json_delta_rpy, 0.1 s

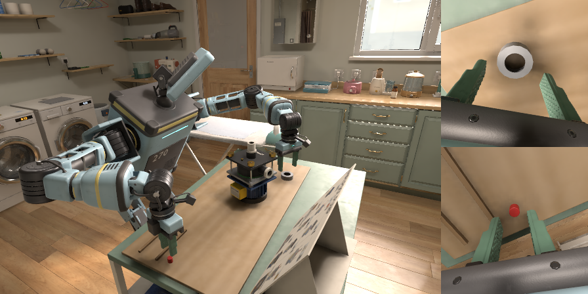R 465 -413 64, 0 0 -100, 97 -24 0, 34. L 610 215 70, 0 1 -100, -49 -87 -1, 72. Base. Camera 931 -845 633, -49 78 -39, 86 52 -5

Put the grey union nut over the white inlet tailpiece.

{"right": {"position": {"x": -0.4, "y": -0.1, "z": -9.2}}}
